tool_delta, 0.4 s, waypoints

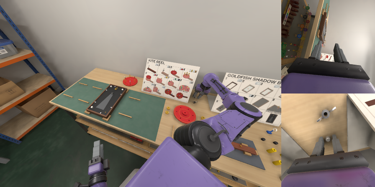R 494 607 569, -3 99 12, -90 -8 42, 29. L -217 535 152, -31 8 95, -3 -100 8, 40. Base. Head -43 45. Camera 624, 0 71 71, 100 0 0

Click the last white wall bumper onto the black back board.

R500500500500501500471 L499500501501501499500 B500500500 E500500
